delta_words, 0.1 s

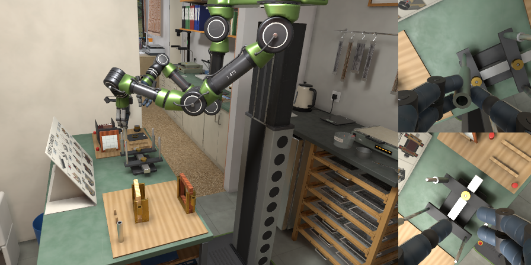R -272 421 1398, -23 97 -10, 43 20 88, 26, tips 0 -22 145, 12 21 146, -12 21 147. L -326 469 1216, 0 100 0, 12 0 99, 7, tips 0 13 145, 12 -10 147, -12 -11 147. Base. Camera 1605, 2 38 93, 100 -4 0

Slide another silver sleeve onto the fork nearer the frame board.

R right 0 tipaway 0 open 1t500501500i500500500m500500500 L down 10 away 1 tipnear 2 close 7t500494498i500505498m500506498 B500500500
